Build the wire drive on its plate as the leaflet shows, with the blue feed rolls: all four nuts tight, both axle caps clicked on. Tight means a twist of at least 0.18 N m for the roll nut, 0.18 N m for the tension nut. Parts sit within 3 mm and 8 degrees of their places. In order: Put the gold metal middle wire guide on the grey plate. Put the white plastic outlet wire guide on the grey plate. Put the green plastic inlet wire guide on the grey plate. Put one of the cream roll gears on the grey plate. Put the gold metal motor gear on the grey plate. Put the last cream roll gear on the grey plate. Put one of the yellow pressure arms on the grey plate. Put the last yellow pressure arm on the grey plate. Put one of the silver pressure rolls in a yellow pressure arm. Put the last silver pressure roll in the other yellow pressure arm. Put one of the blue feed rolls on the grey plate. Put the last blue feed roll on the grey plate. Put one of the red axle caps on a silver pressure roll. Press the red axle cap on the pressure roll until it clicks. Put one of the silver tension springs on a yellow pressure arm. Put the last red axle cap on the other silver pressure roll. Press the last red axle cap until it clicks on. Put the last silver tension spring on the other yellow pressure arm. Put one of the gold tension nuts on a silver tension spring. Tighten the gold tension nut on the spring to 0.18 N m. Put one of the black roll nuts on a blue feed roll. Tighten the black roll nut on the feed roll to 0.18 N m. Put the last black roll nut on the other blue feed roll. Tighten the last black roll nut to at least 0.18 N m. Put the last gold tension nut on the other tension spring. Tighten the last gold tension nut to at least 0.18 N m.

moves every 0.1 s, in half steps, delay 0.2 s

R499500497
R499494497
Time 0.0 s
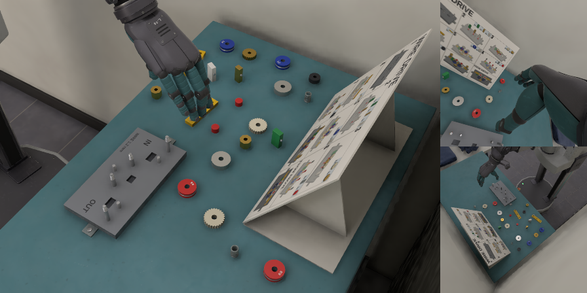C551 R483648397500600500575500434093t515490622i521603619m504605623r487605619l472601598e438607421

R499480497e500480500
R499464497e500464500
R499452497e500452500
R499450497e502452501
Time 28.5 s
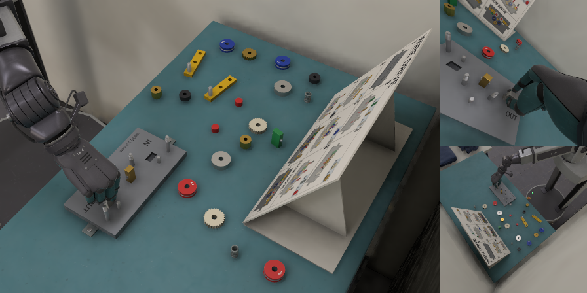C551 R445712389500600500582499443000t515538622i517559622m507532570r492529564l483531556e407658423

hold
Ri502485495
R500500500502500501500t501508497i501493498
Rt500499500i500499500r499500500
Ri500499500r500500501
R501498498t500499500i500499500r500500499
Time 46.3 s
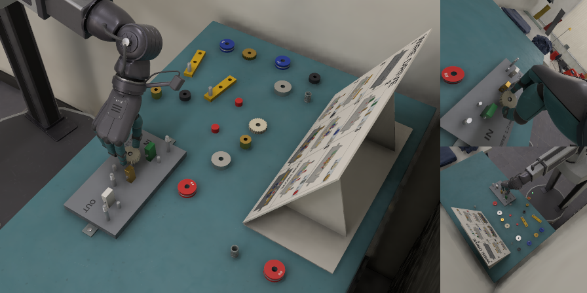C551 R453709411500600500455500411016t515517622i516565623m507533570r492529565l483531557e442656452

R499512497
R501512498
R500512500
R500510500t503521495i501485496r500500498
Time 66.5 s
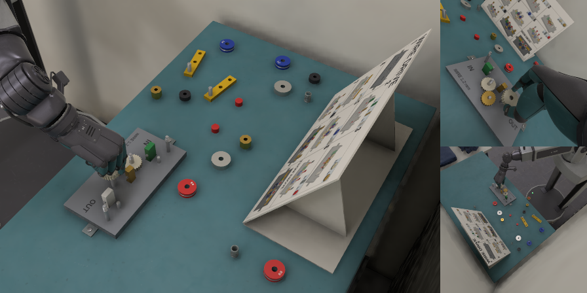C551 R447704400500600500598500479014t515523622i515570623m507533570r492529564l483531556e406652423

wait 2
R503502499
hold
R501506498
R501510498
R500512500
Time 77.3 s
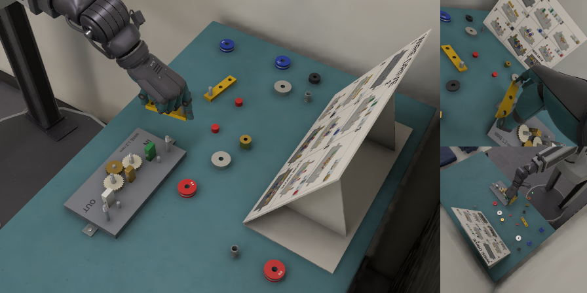C551 R469699431496600502596504473055t515494623i516598620m507532570r492528564l483531556e423646448

R467502420500430500500
R472502411501430503500t502521501i499484502
R475502410501430503500
R476502411501430503500
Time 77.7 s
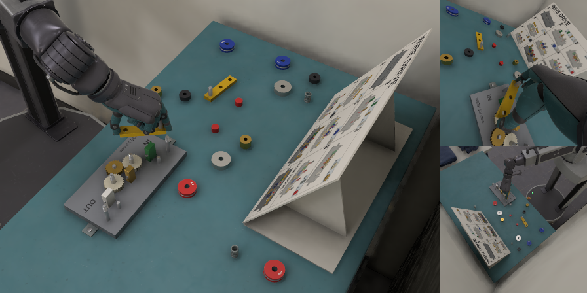C551 R460699416497600499597504523055t515494623i516598620m507532570r492528564l483531556e420646422

R477502414502432501500
R478502421501438503500
R480502429501446503500t499519501i501483503
R486504447501458503500
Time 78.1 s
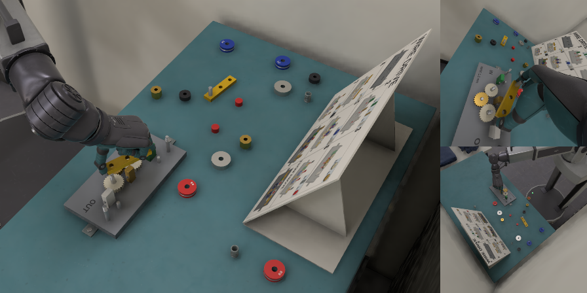C551 R454699396498600497572504570055t516495623i514598620m507532570r492528564l483531556e425647396

R489510462499472502500
R494514478499484502500
R499516490499492502500
hold
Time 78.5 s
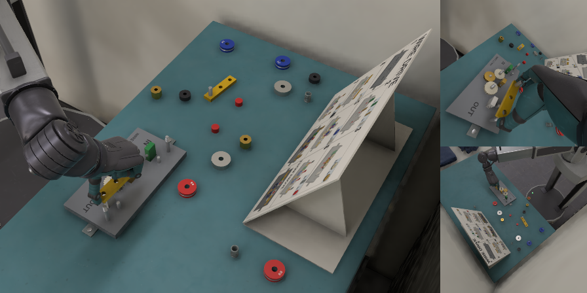C551 R451701388498600497554504584055t515495623i515598620m507532570r492528564l483531556e428649385

R500504500
R500502500
hold
hold
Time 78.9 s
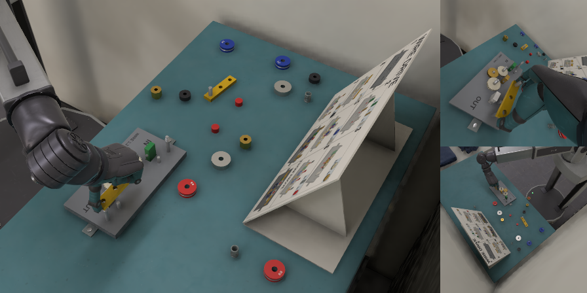C551 R451702387498600496553505585055t515495623i515598620m507532570r492528564l483531556e428650385

hold
R499500497
R499502497500498500500
R499506497
R499508497t499520501i502483503
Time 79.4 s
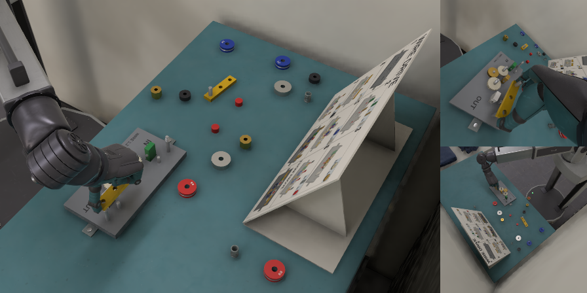C551 R451703387498600496552505585055t515495623i515598620m507532570r492528564l483531556e428650384

R499510497
R500512500
R500512500
R500510500
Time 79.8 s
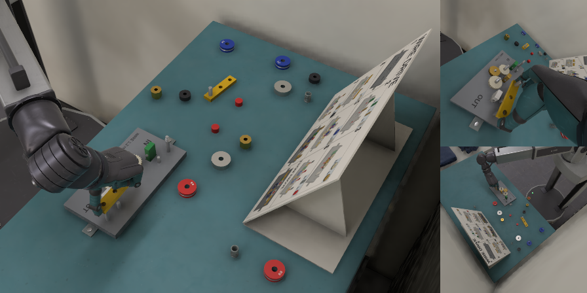C551 R451705387497600496552505585055t514495623i516599620m507532570r492528564l483531556e428652384

R501510498
R501510498
R500510500t502519501i500483503
R500510500
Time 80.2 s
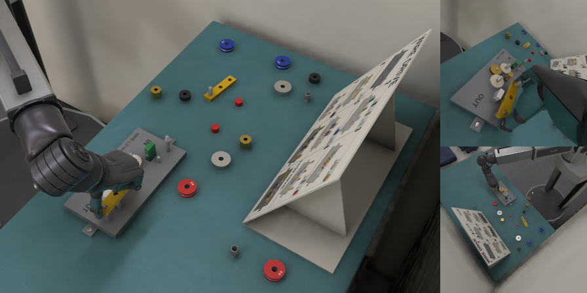C551 R451707387497600496552505585055t514495623i516599620m507532570r492528564l483531556e428654384

R501512498
R501512498
R500512500
R500510500
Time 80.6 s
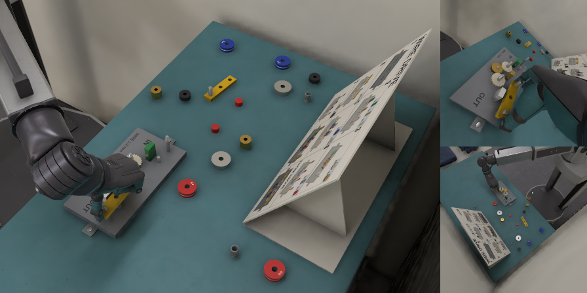C551 R451710387498600496552505585055t515495622i516598620m507532570r492528564l483531556e428656384

R500510500
R500510500
R501510498
R501510498t502521502i499484503
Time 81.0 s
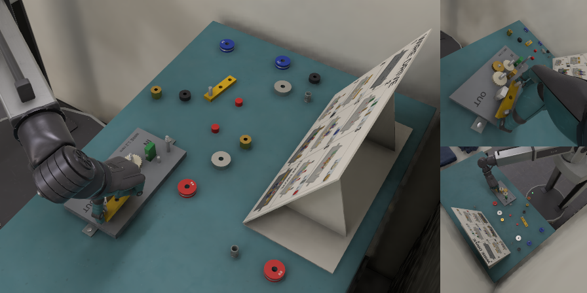C551 R451712387498600496552505585055t515494622i516598620m507532570r492528564l483531556e428658384

R500512500
R498512499
R499512497
R499510497
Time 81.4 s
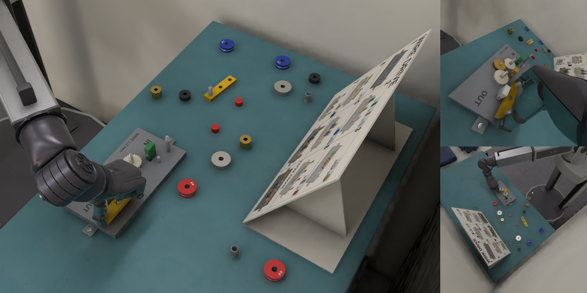C551 R451714387498600496552505585056t515494623i515597620m507532570r492528564l483531556e428660384

R499508497
hold
R501500498
Rt500521501i501486502
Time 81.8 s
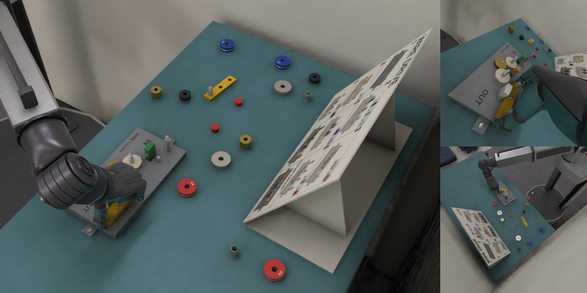C551 R451716387498600496552505585056t515494623i515597620m507532570r492528564l483531556e429661384

R498500499
R498500499
hold
hold
